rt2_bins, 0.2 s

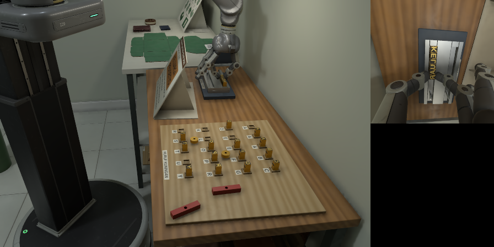R 445 506 886, -5 -3 -100, -85 -53 6, 9, tips 0 -17 175, 30 106 171, 0 15 178, -30 100 175. Base. Camera 842 -622 1372, -38 76 -53, 89 45 0

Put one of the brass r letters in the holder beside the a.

0 128 128 128 128 128 128 255 128 122 131 128 128 128 128 138 133 128 128 128 128 128 128
